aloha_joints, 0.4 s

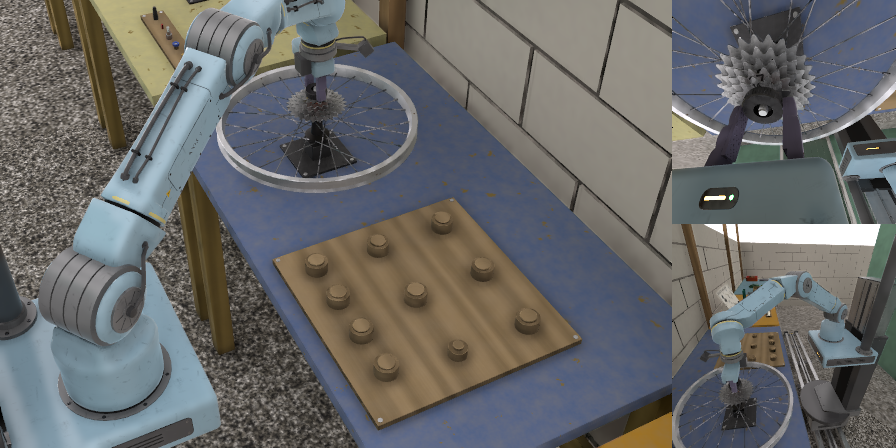R joints -35 56 6 56 -29 81 -163, 599 406 966, 1 0 -100, 0 -100 0, 42. Torso joints 535. Base. Camera -16 -909 1949, 33 66 -67, 89 -45 -1
[-0.607, 0.978, 0.099, 0.972, -0.501, 1.408, -2.847, 0.58, 0.535, 0.000, 0.000, 0.000]

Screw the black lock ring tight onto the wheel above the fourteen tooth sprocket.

[-0.689, 0.962, -0.056, 1.002, -0.361, 1.404, -2.270, 0.45, 0.536, 0.000, 0.000, -0.001]
